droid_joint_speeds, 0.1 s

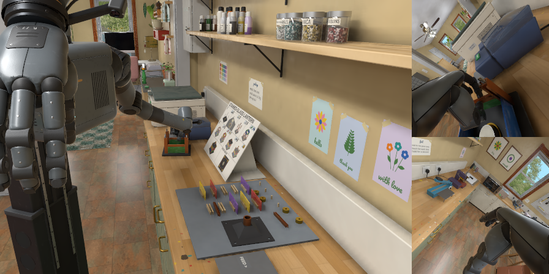R joints 62 114 -44 97 -100 91 -117, 479 -500 530, -1 0 -100, 50 -87 -1, 96, tips 17 -13 122, 29 106 123, 6 107 125, -18 107 121. L joints -23 45 26 52 7 -67 94, 16 830 49, -20 3 -98, 64 -76 -15, 0, tips 17 -35 107, 25 -55 109, 6 -45 63, -14 -43 57. Torso joints 848. Base. Camera 740 -762 660, -31 89 -32, 94 33 0

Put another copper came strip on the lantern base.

[0.00, 0.00, 0.00, 0.00, 0.00, 0.01, 0.00, 0.00, 0.000, 0.000, 0.000, 0.000, 0.000, 0.000, 0.000, 0.000, 0.000, 0.000, 0.000, 0.000, 0.00, 0.00, 0.00, -0.01, 0.00, 0.00, 0.00, 1.00, 0.000, 0.016, 0.000, 0.000, -0.015, 0.001, 0.000, 0.000, 0.000, -0.001, 0.010, 0.006, -0.001, 0.000, 0.000, 0.00]
